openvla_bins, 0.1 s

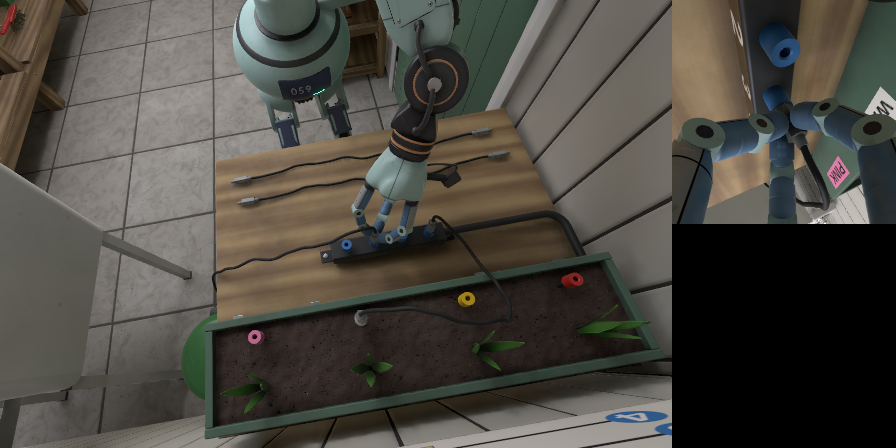R 70 11 541, -21 76 62, -35 53 -77, 6, tips 0 -5 143, 13 6 145, -12 5 146. Base. Camera 1353, -8 -39 -92

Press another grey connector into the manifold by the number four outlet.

128 125 126 128 128 128 24 128 124 129 131 130 128 125 129 128 128 128 128
